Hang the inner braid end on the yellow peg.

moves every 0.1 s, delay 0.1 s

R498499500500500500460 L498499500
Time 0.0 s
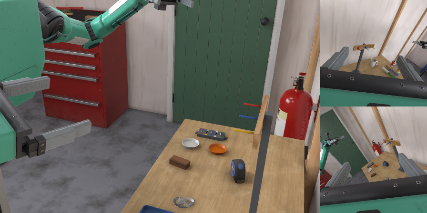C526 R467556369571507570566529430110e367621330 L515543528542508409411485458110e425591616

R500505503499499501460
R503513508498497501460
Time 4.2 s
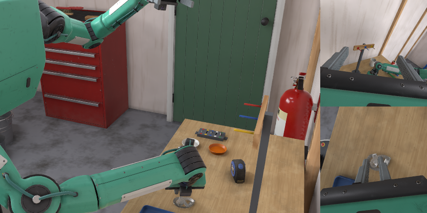C526 R519673458497585553600500505021e437620388 L515543528542508409411485458110e425591616

R499503503
R498502503
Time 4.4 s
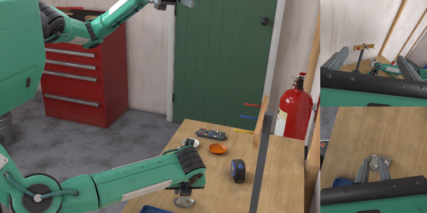C526 R519674458497585553600500505021e437621389 L515543528542508409411485458110e425591616

R498502503
R499503503
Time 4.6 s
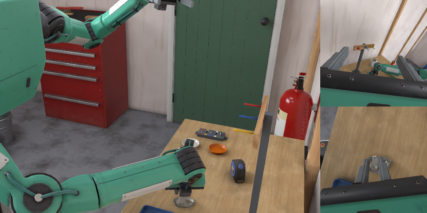C526 R519675459497585553600500505021e437621389 L515543528542508409411485457110e425591616

R499503503
R499503504
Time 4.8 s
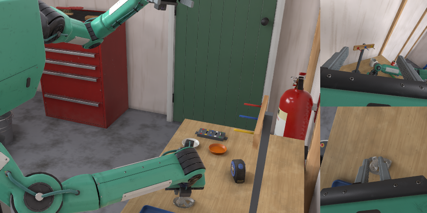C526 R519676460497585553600500505021e437621390 L515543528542508409411485458110e425591616

R499503503500501500500
R499503502
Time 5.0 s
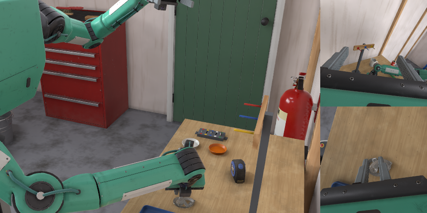C526 R519677461497585553600500504021e437621391 L515543528542508409411485458110e425591616

R499503502
R499503503
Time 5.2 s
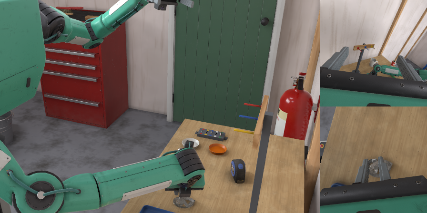C526 R519678461498585553600500504021e437621391 L515543528542508409411485457110e425591616

R499503503
R499503503
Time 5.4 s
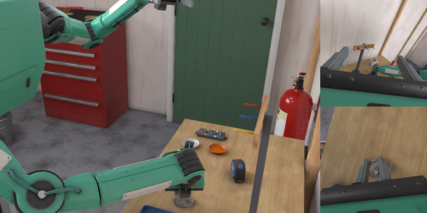C526 R520679462498585553600500504021e437621392 L515543528542508409411485457110e425591616

R498503502
R498503502
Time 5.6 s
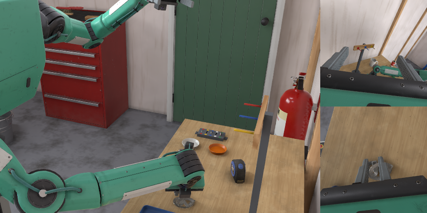C526 R519680463498585553600500504021e437621393 L515543528542508409411485458110e425591616

R499503502
R499503502
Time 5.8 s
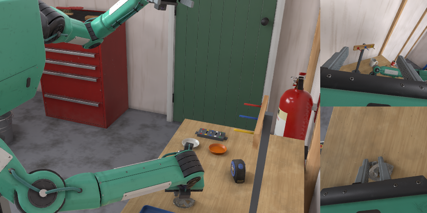C526 R519680463498585553600500504021e437621394 L515543528542508409411485457110e425591616

R499504501
R499504500
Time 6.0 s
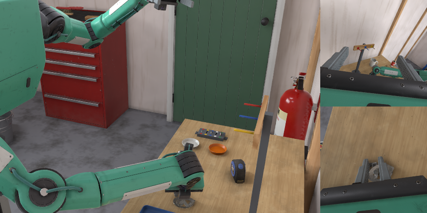C526 R519682464498585553600500504021e437621394 L515543528542508409411485458110e425591616

R499504500
R499503500
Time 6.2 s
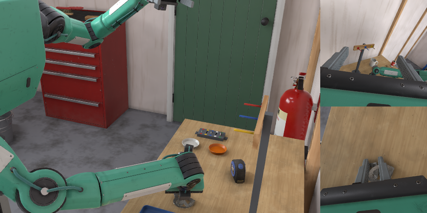C526 R520683464498585553600500504021e437622395 L515543528542508409411485457110e425591616

R498502499
R498502499
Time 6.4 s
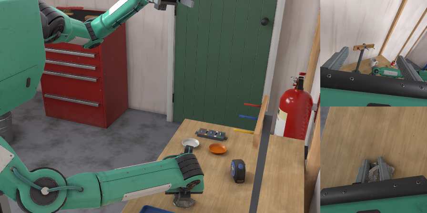C526 R520683464498585553600500504021e437622395 L515543528542508409411485458110e425591616

R499503499
R499498499
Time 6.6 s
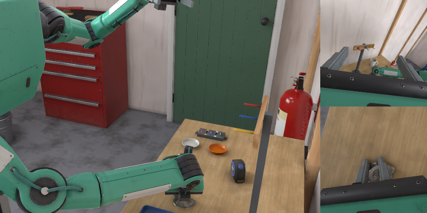C526 R519683464498585553600500504021e437622395 L515543528542508409411485458110e425591616

hold
hold
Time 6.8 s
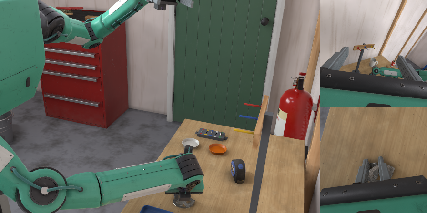C526 R520683464498585553600500504021e437621395 L515543528542508409411485457110e425591616

hold
R498499500
hold
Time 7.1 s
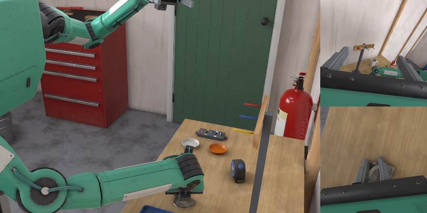C526 R520683464498585553600500504021e437622395 L515543528542508409411485458110e425591616

R499499500501500500479
hold
